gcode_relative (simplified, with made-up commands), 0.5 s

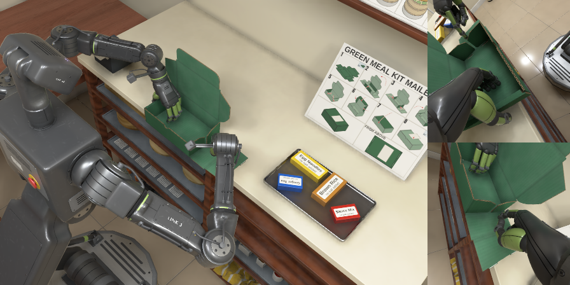R 447 -231 896, 2 0 -100, 72 69 2, 0, tips 33 78 94, 29 110 121, 5 40 64, -10 37 59, -22 38 55. L 474 66 876, 0 22 -98, 3 97 22, 65, tips 15 -6 125, 21 -87 125, 4 -87 125, -12 -88 122, -27 -88 109. Base. Camera -288 -831 2084, 50 42 -76, 68 -73 5

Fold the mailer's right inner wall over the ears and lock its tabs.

T1 G91 G1 X-23.2 Y-54.1 Z-14.7 A4.3 B-14.6 C10.5 S0.0
T2 G91 G1 X-0.4 Y0.0 Z0.2 A0.0 B0.0 C0.0 S65.7
T2 M100 (index) -0.9 0.3 0.7
